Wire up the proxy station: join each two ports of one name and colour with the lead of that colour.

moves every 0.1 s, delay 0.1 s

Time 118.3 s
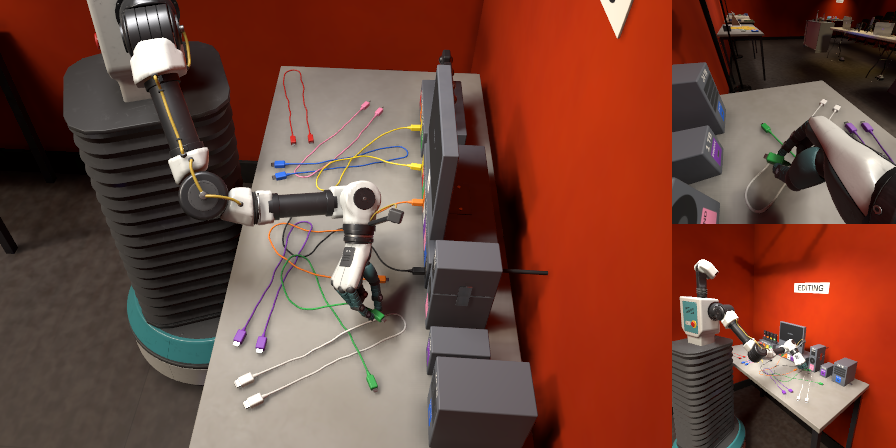C547 R520753432543583464437500423003t515534624i517559626m506545563r490542557l478541551e435713472

R516501543500490500500t501507498i500493497
R513501537500493500500i501493498
R509500527500495499500t502507498r500501500
R504500513m500500501
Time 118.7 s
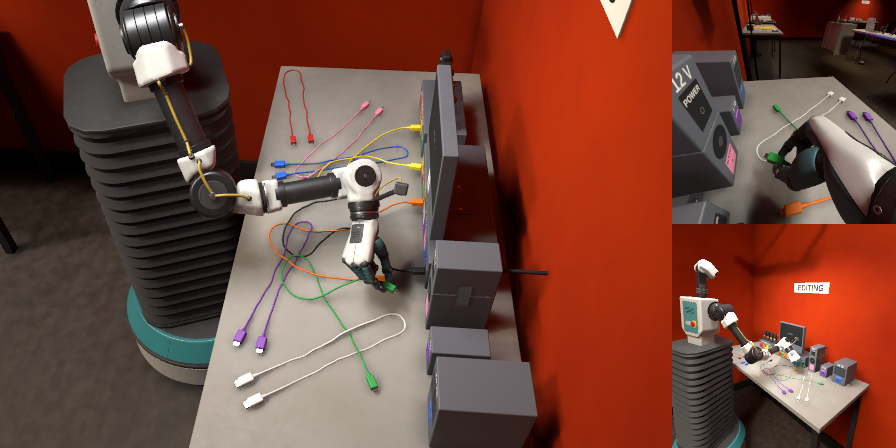C547 R527754449547583470447500415003t515534624i516559626m507545563r490542556l478542551e437721483

R501499503
hold
hold
R499498501
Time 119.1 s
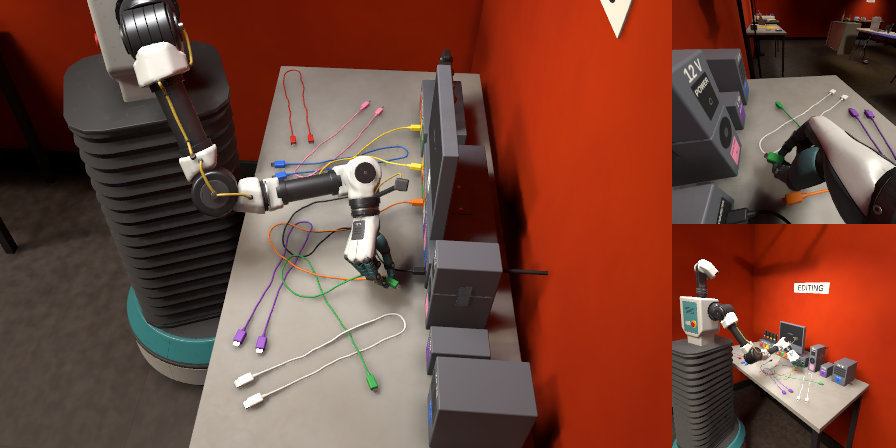C547 R528754450548583471449500414003t516534624i516559626m507545564r490543556l478542551e438723485

hold
B500503500
B502511500
B503523500
B505536500
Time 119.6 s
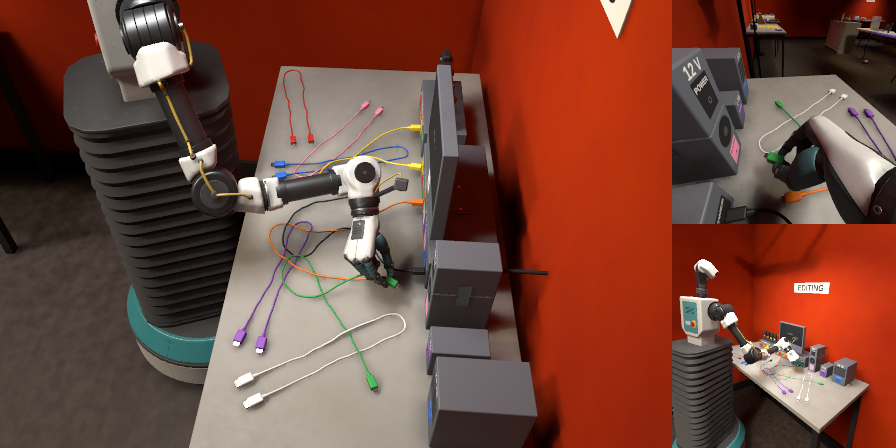C547 R527754451548583471449500414003t516534624i516559626m507545564r490543556l478542551e437723487

B507546500
B508555500
B508560500
B509564500
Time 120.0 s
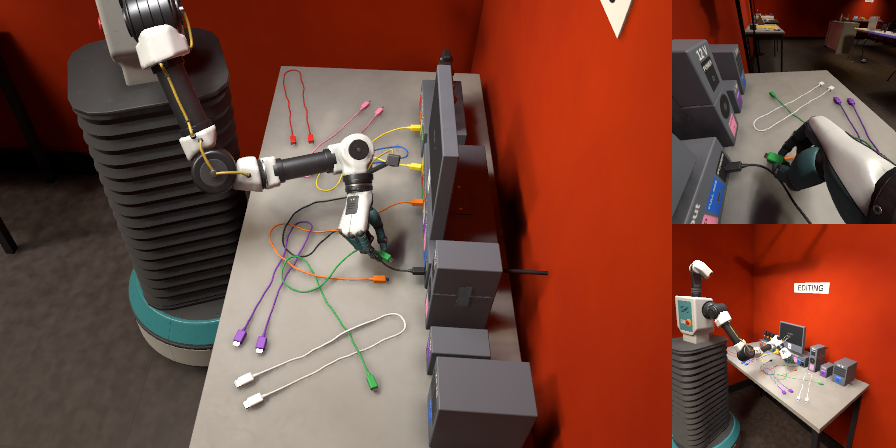C547 R524754471548583471449500414003t516534624i516559626m507545564r490543556l478542551e434723506

B509564500
B509562500
B508556500
B507550500
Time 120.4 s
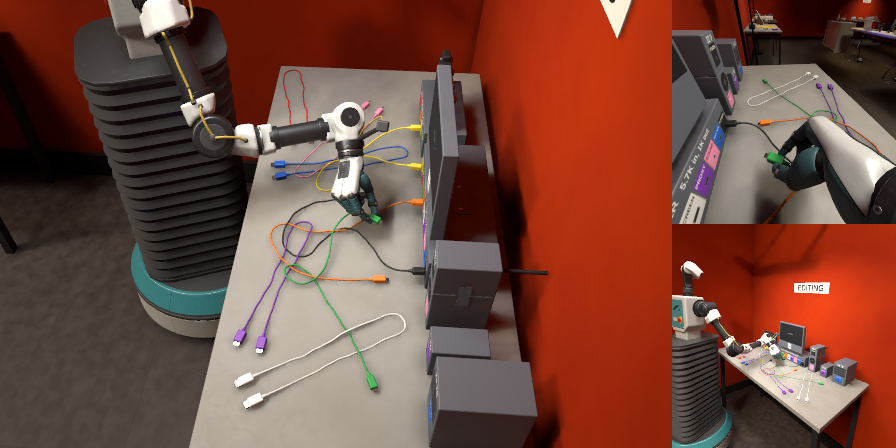C547 R521754499548583471449500414003t516534624i516559626m507545564r490543556l478542551e431723534

B506542500
B505531500
B503519500
hold
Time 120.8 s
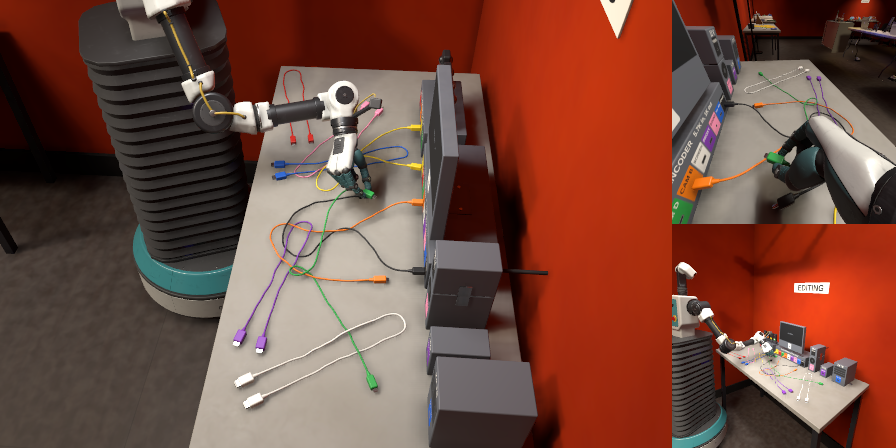C547 R518754518548583471449500414003t516534624i516559626m507545564r490543556l478542551e428723552

hold
B500500500
hold
R500496508
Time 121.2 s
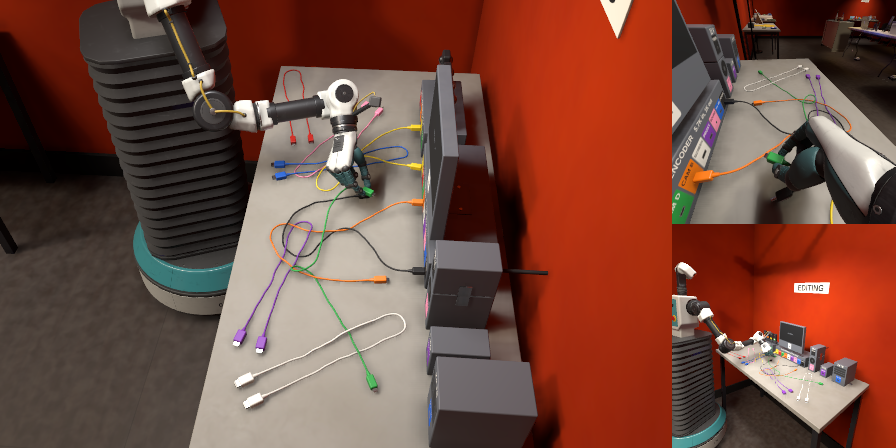C547 R518755518548583471449500414003t516534624i516559626m507545564r490543556l478542551e428723554

R504496519500498500500
R510497530500495500500
R516497542500491500500
R519497550500488500500
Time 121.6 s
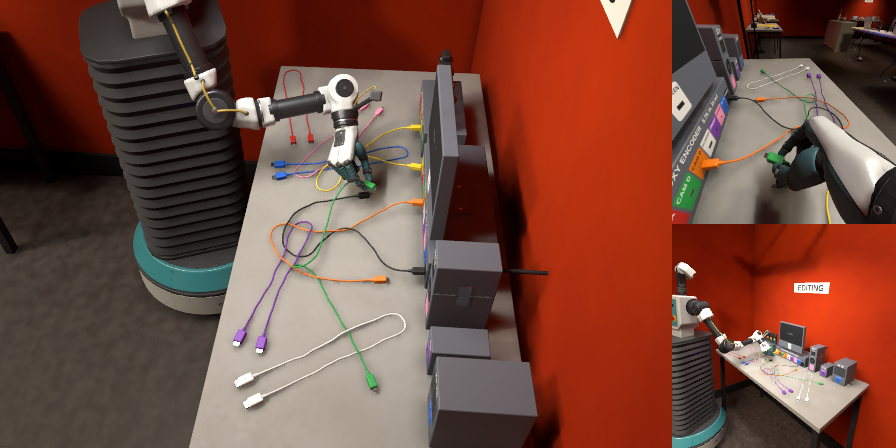C547 R520754525549583473451500413003t516534624i516559626m507545564r490543556l478542551e429725559

R520500555500486500500
R520503556500484500500
R520507555500483500500
R520509553500484500500
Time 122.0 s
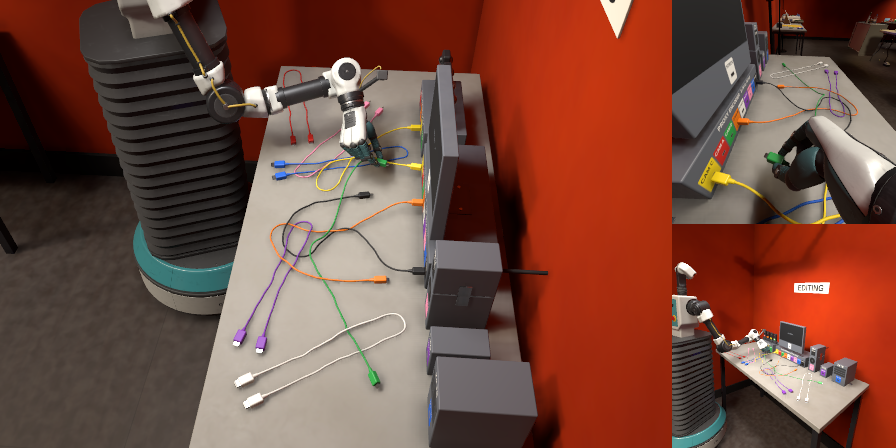C547 R528754546553583482469500405003t516534624i516559626m507545564r490543556l478542551e432730575

R520511548500486499500
R522511541501489499500
R523509530501492500500
R523506519500494500500t500506498i501491497
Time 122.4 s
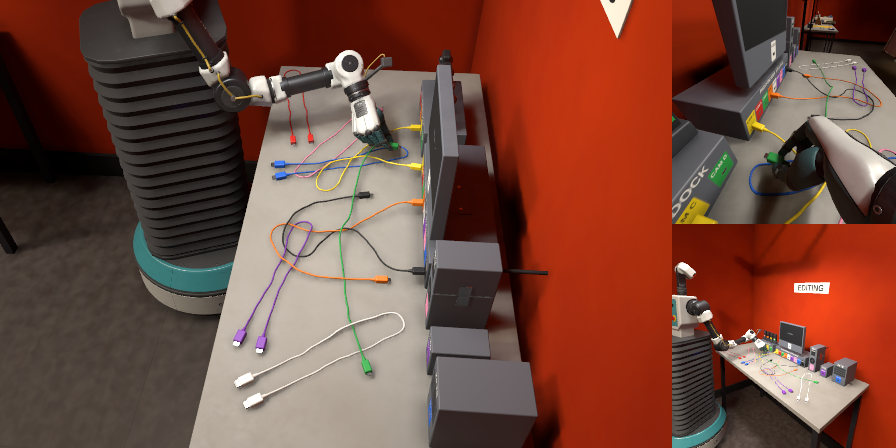C547 R537759566555583493488500401003t516534624i516559626m507545564r490543556l478542551e434732589

R519503509
R513501503
Rt502507498
hold
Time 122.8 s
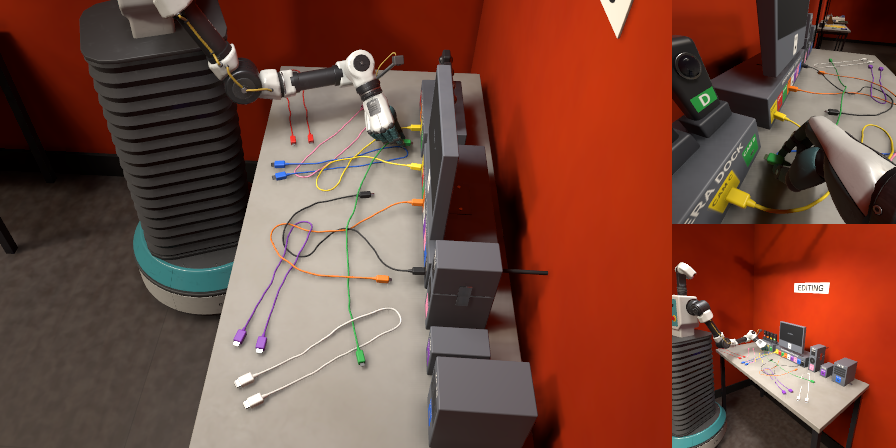C547 R546761571555583496493500400004t515533624i516559625m507545564r490543556l478542551e441729594

hold
R499498500
hold
R501497501
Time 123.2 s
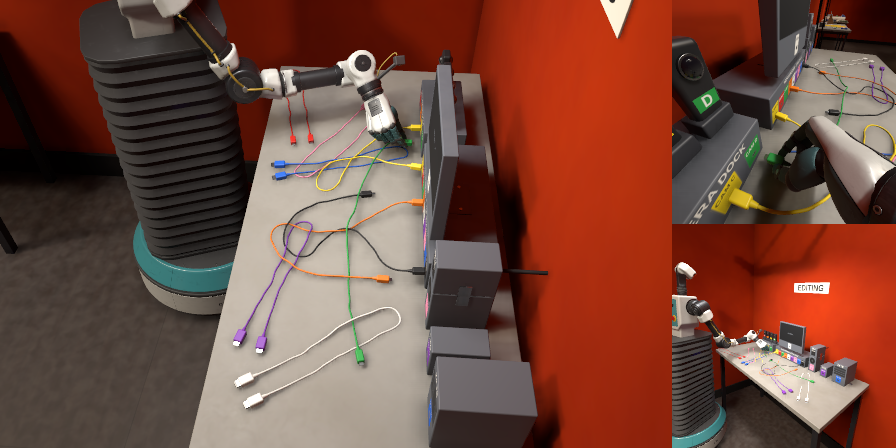C547 R546761571556583496493500400004t515533624i516559625m507545564r490543556l478542551e441729594

R502496501t502509498i502491497m500500499
R505496501
R506496501
R506496501
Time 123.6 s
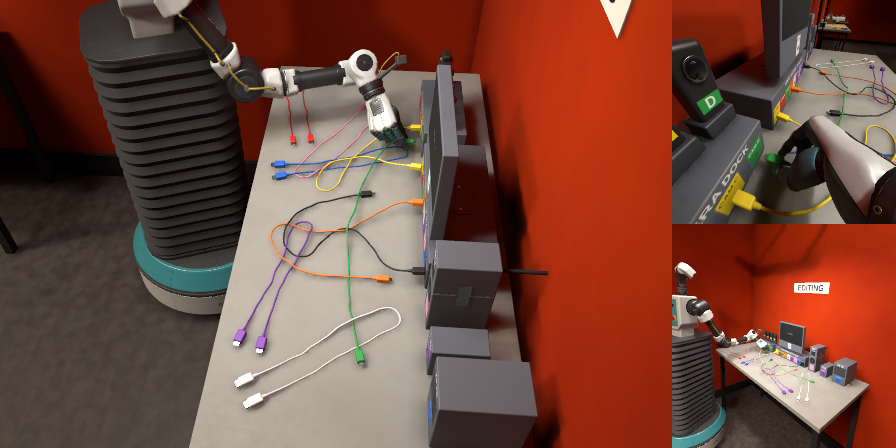C547 R547761571555583496493500400003t515533624i516559625m507545563r490543556l478542551e442728594

R504497501
R503498500
R503498500
R503498500
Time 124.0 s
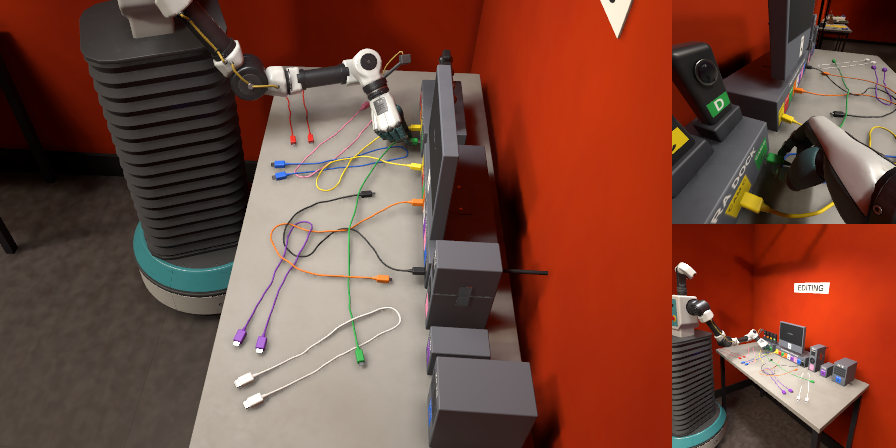C547 R550760571555583496493500400003t515533624i517559625m507545563r490543556l478542551e445727595

R503498501
hold
R501498501t504510497i501489496
Rt504512496i501487495
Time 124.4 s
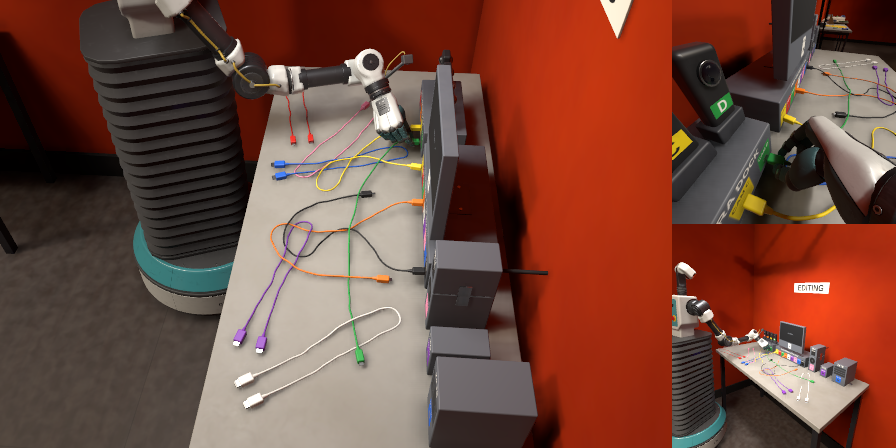C547 R551760571555583496493500400003t514534624i517559625m507545563r490543556l478542551e446726595

Rt505514496i502485495
Rt505516495i503484494
Rt505519494i503481493
R501499501501501499500t506526489i505474487
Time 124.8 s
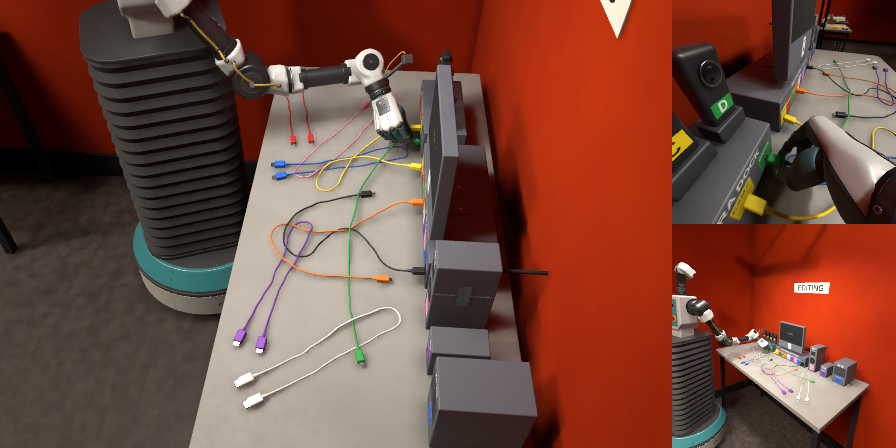C547 R551760571555583496493500400003t515534624i516559625m507545563r490543556l478542551e446726595

R503500502502502498500t506529487i506470485
R504500503502503498500t506530486i506469484
Rt507530487
hold
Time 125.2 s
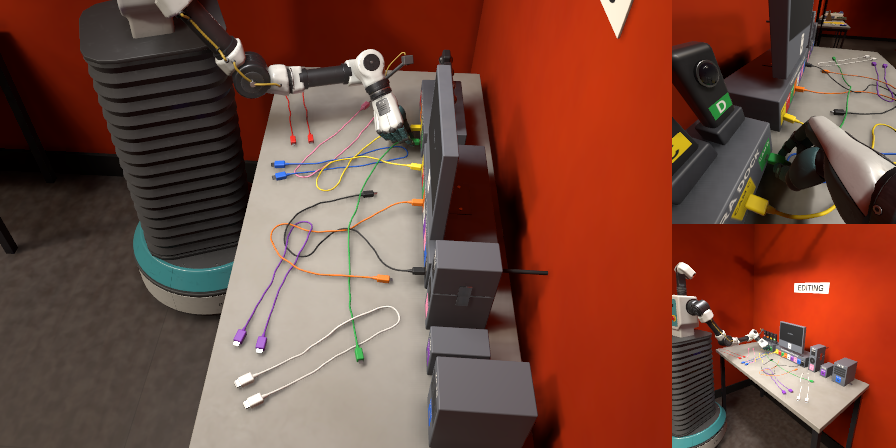C547 R551761571557582496490502400001t514535624i516558625m507545563r490543556l478542551e447725595

Rr500500499
hold
hold
R505498502501501499500
R507499503502503498500
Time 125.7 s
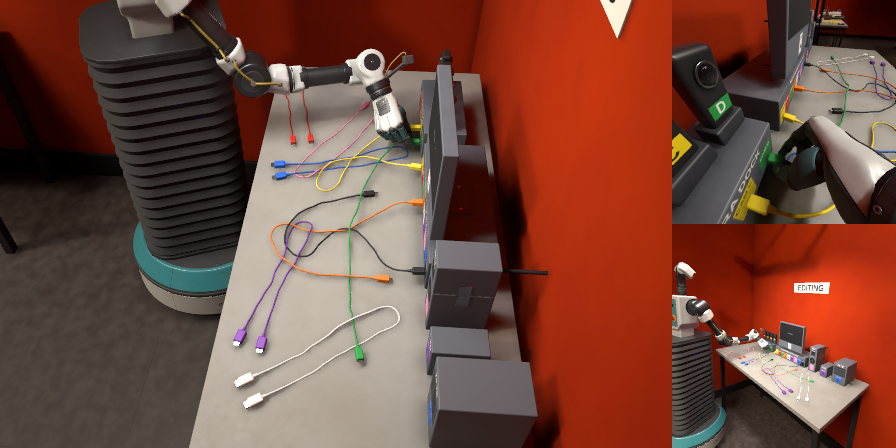C547 R551761571557582496489502401001t515535624i516558625m507545563r490543556l478542551e447725596

R508499504503504497500
R509498504503503497500
R508498503502502498500
hold
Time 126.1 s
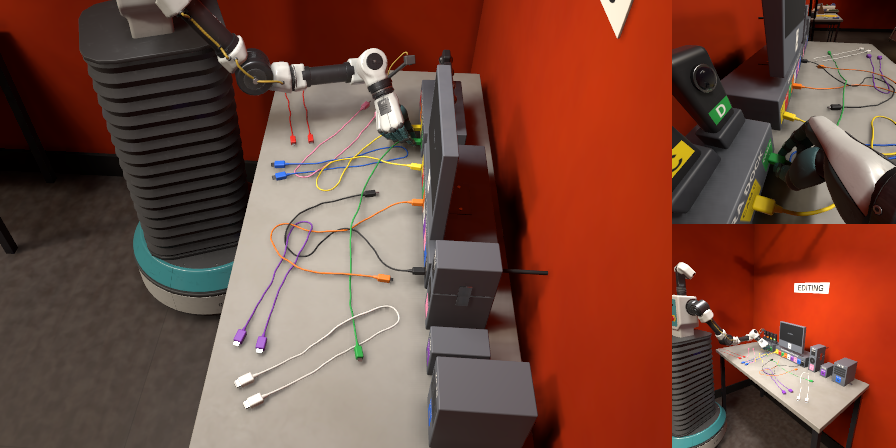C547 R553761572558581495485506401001t514536624i516559625m507545563r490543556l478542551e449724597

Rt509529486
hold
hold
R504498502t506516494i503482493
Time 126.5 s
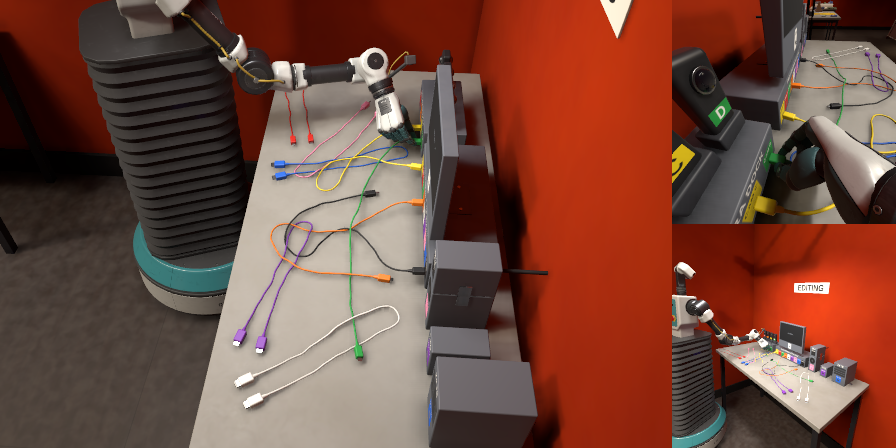C547 R553761572559581495484506402001t514536623i516559626m507545563r490543556l478542551e449724597

R501498501t500501500i500498500
R500498500t500498500i500501500
Rt500496500i500503499
R498498501t501492500i500506499m500500502r500499502l500499501
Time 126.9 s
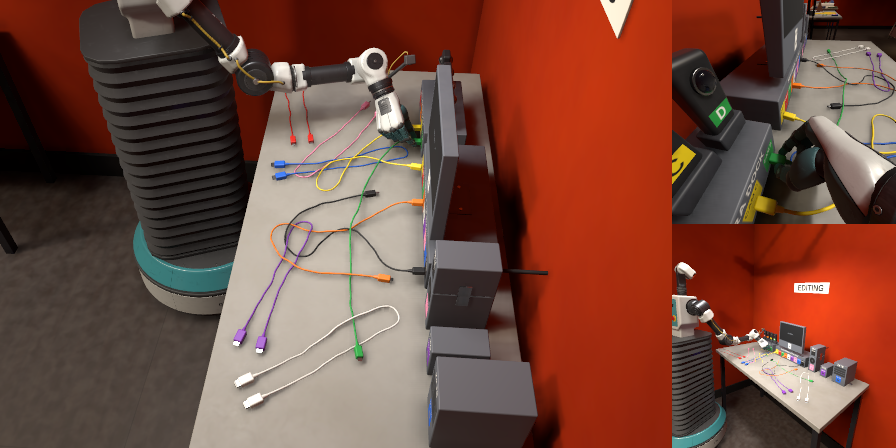C547 R553761572559581496484506401004t513534624i516562626m507545563r490543556l478542551e448724596

R495495501t501492500i499507499m500499505r500499504
R486491501t501495501i499504500m500497506l501498505
R479486498m500500505r500499506
R473483486m500501504
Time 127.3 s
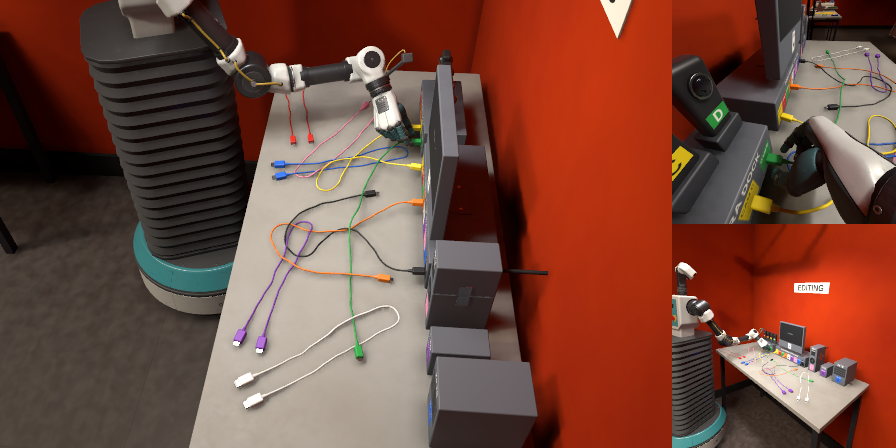C547 R550759572559581496484507401014t514526624i515568625m507543568r490542560l479540554e446725596

R472482472t501500500i500499500m500501504r500499505l500500502
R475486457499501501500m500500502r500500502l500500502
R480490449m499500502r500500502
R484492444m499500502l500500502
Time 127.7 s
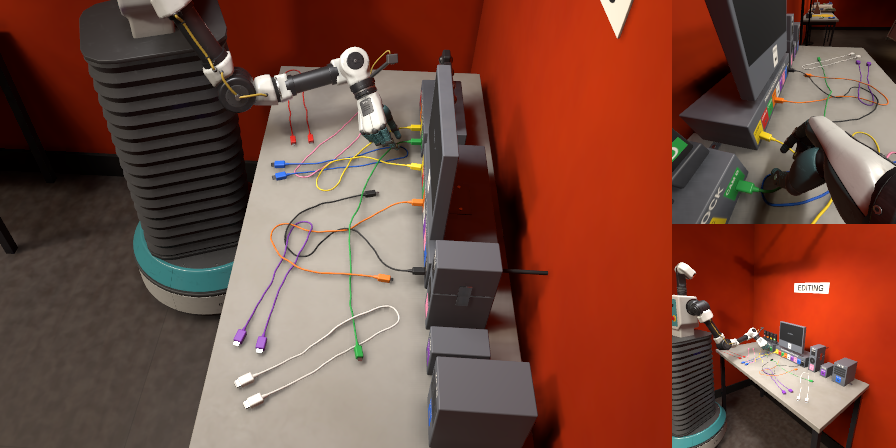C547 R540753559559581495484506402014t515526624i515568625m507544572r490541565l479539558e438730585

R485492443499501501500m500500502
R486493444
R486494444498501501500m500500501
R486496444
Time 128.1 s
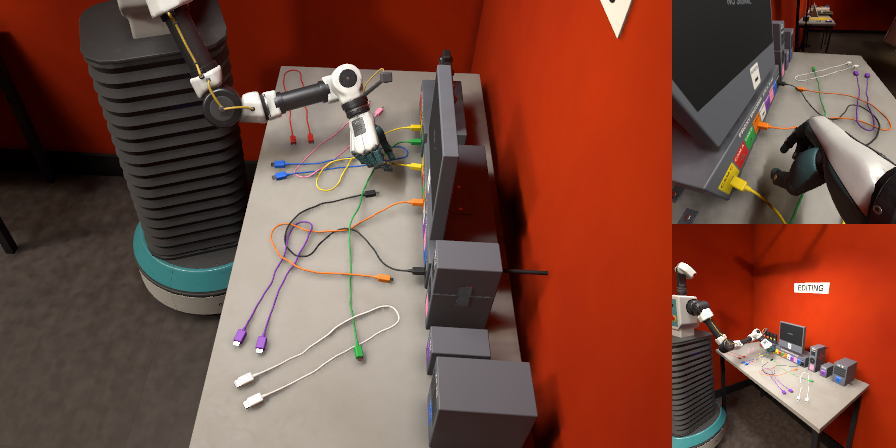C547 R534751536558581494483505402014t515526624i515568625m506544574r490541566l478539559e432726563

R486498444
R486501444499501501500
R485503443498501501500
R485504443498501501500
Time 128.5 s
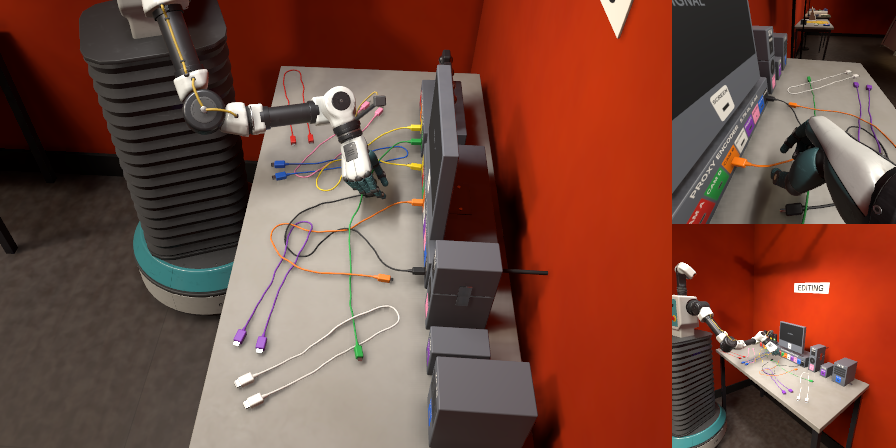C547 R528752512557582492482503402014t515526624i515568625m506543574r490541566l478539559e425716543

R486504444
R487504447499501501500
R488504452
R489503459
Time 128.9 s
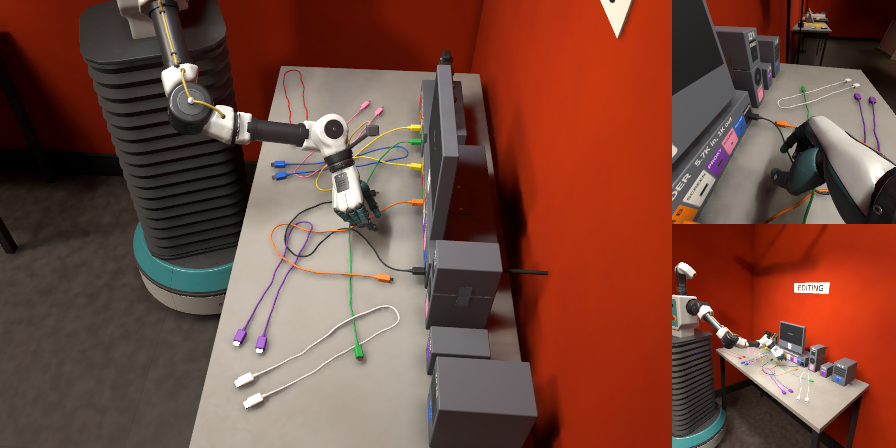C547 R523754490556582490481502402014t515526624i515568625m506543574r490541566l478539559e421704531

R491502467
R494500481
hold
hold
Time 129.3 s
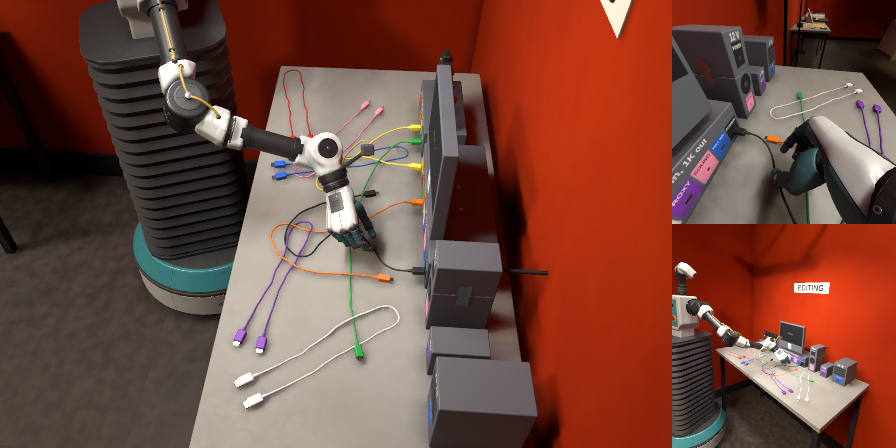C547 R520756478556582490481501402014t515526624i515568625m506543574r490541566l478539559e420699527

hold
hold
B499498500
B496491500
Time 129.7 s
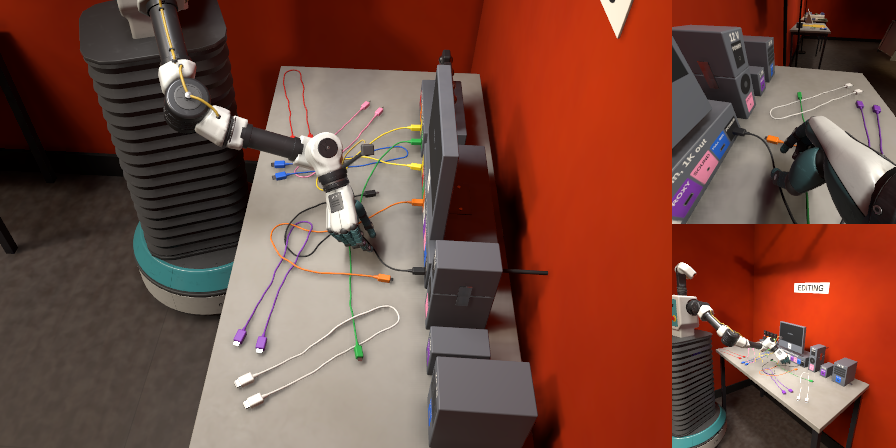C547 R520756478556582490481501402014t515526624i515568625m506543574r490541566l478539559e420699527

B493482501
B491476501
R499500497 B491475501
B493480501
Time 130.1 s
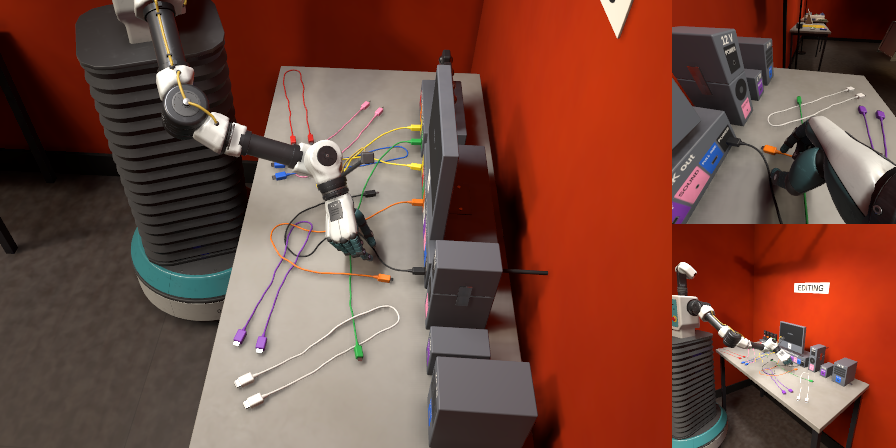C547 R519756470556582490481501402014t515526624i515568625m506543574r490541566l478539559e420699521

R499496503499500500500 B496490501
hold
hold
hold
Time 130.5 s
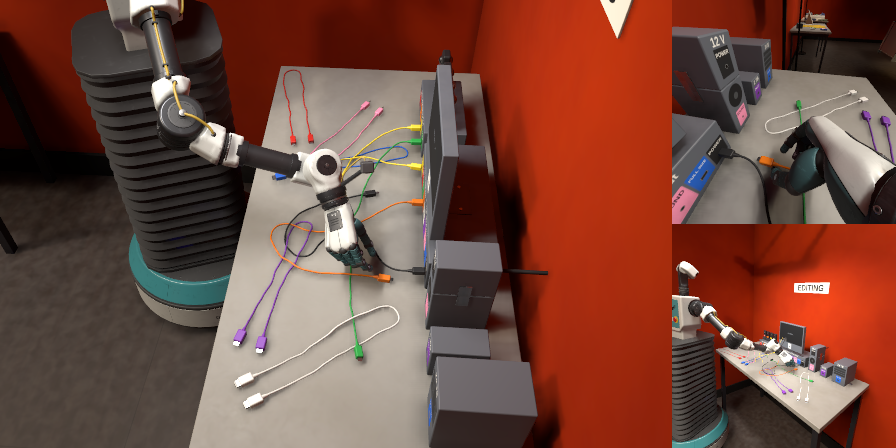C547 R519756466556582490481501402014t515526624i515568625m506543574r490541566l478539559e419699514

R500500499
hold
hold
hold
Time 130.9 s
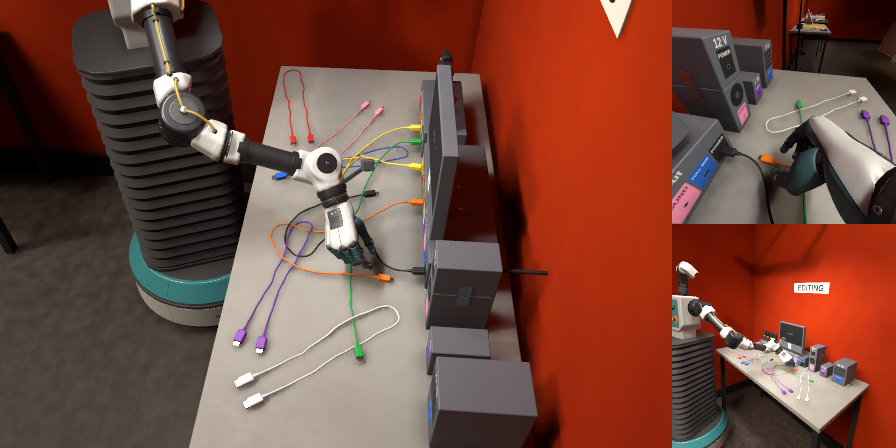C547 R519756466556582490481501402014t515526624i515568625m506543574r490541566l478539559e420699515

hold
hold
hold
R505505497t500499500i500501500
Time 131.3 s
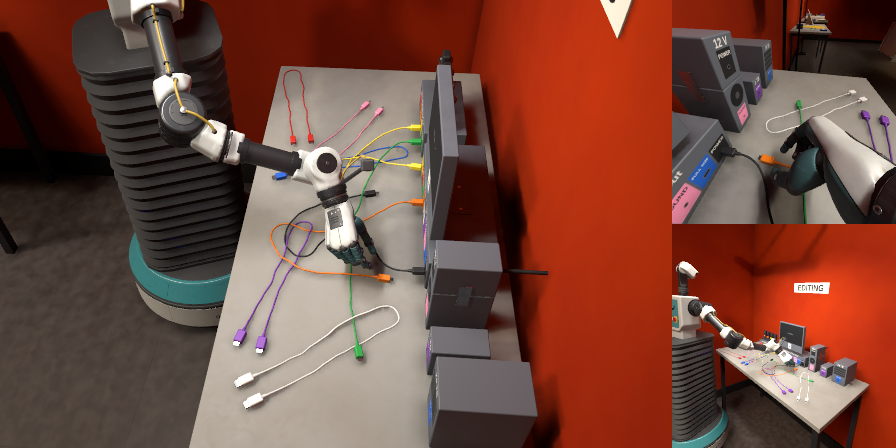C547 R519756466556582490481501402014t515526624i515568625m506543574r490541566l478539559e420699515

R510513493500499500500
R513519494500499501500
R511519495499499501500
R508516498
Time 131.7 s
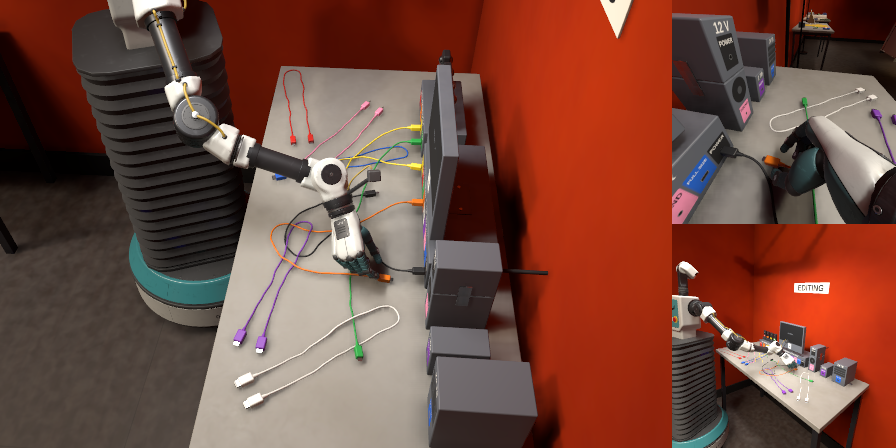C547 R524762463555583491482501402016t515525624i515569625m506544574r490541566l478539559e426705522

R503511500
R500505501
hold
R499498501
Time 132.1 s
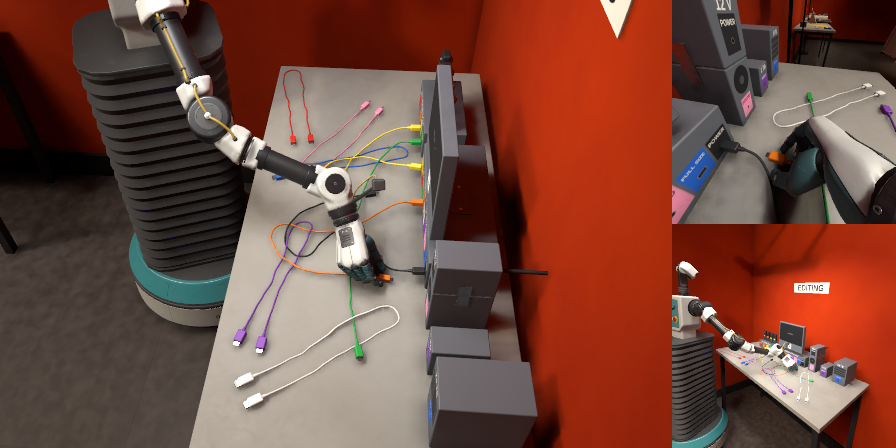C547 R525766463555583490482500402016t515525624i515569625m506544574r490541566l478539559e432709528

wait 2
R499499500t500505500i500496500
R499499498
Ri500495500
Rt499504500i500495500
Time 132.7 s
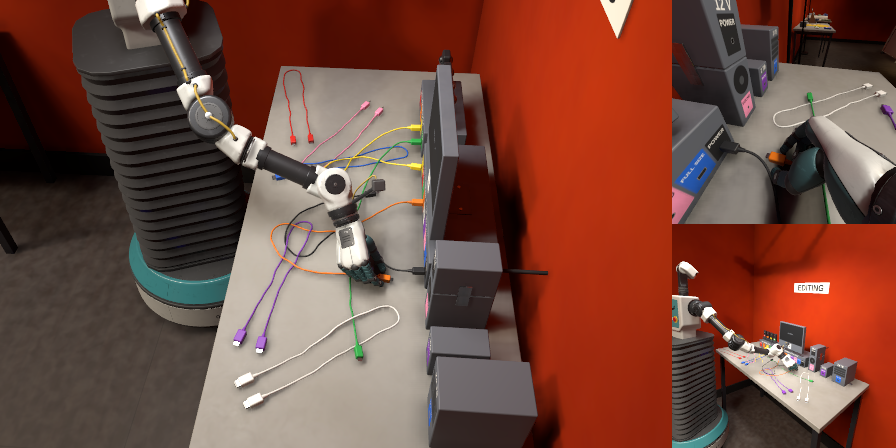C547 R525767462555583490482500402012t516528624i515566625m506544574r490541566l478539559e432709528

Rt499504500i500495500
Rt499505500i500495500
Rt499505500i501495500
R499498501t499506500i501495500
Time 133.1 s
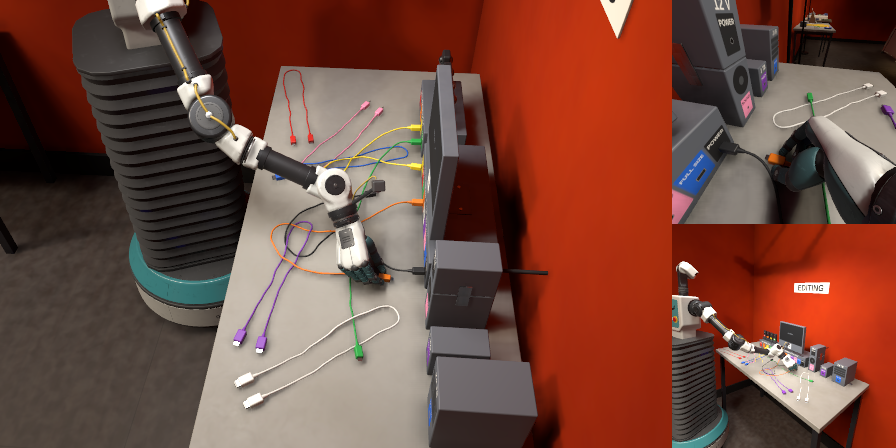C547 R525767462555583490482500402006t516531625i515560626m506544574r490541566l478539559e432709528

R499491502t499505498i500496498
R499483505t500511496i501490496m500500498r500500498l501500498
R499476516t501513495i502488495m500500497r500500497
R498474530500501500500t501508498i501493498m500500497l501500497
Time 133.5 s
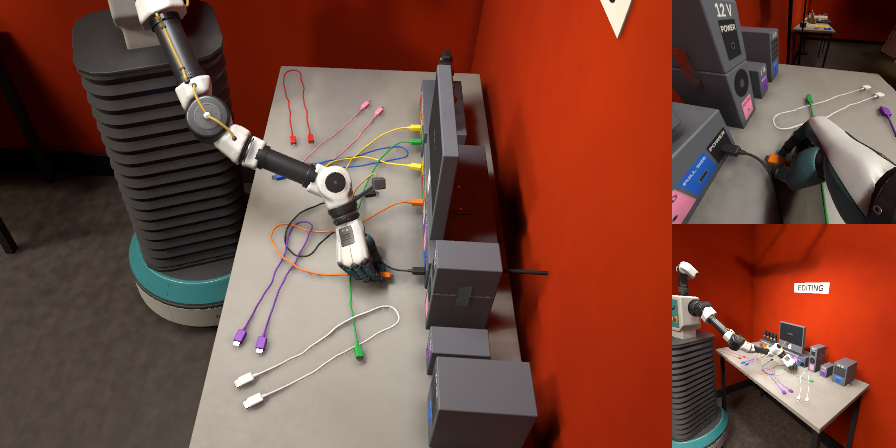C547 R525764462555583490482500402003t515533625i516559625m506544574r490541566l479539559e431708526

R497477545500502500500t501508498i501492498m500500497r500500497
R497481554500503500500t501510497i501490497m500500497r500500497l500500498
R496486559500504500500t501512496i502488496m500500497l500500498
R497488560500504500500t502513496i503487495m500500497r499500497l500501498
